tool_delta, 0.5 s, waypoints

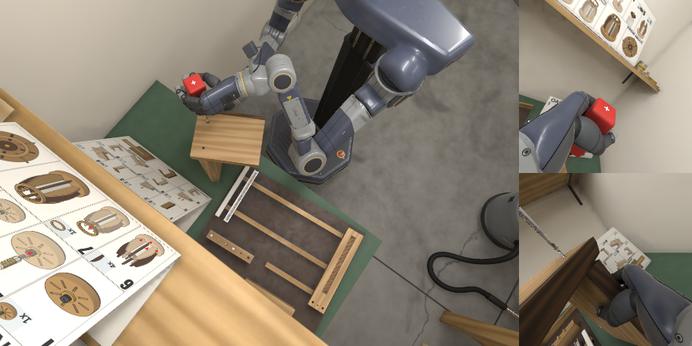R -158 1035 374, -10 32 -94, -100 -3 9, 22, tips 15 25 125, 21 62 126, 4 62 125, -13 62 122, -28 60 109. L -185 734 395, -87 25 42, 44 2 90, 9, tips 19 -29 122, 21 -59 123, 5 -47 122, -12 -53 121, -27 -71 109. Base. Camera 2103, 0 97 24, 100 0 0

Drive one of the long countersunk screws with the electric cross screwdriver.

R501500499500500501485t506540483i499481493m500492496r500496499l500498500 L488500506499500498491t499476492i499511497m500501499r500502499l499502500 B500500500
